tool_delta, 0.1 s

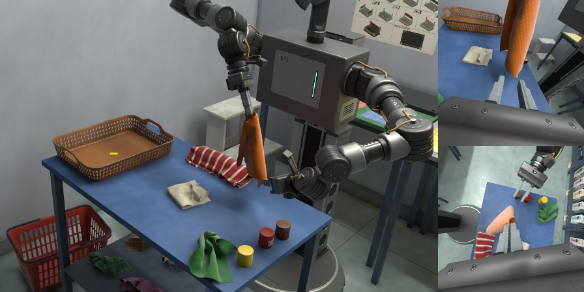R 135 613 1414, 31 88 -36, -35 -25 -90, 2. L 215 786 1286, -40 47 79, 89 0 45, 29. Base. Camera 947, 3 47 88, 100 -7 0

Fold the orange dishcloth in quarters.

R499500499500499486498 L500500500 B500500500
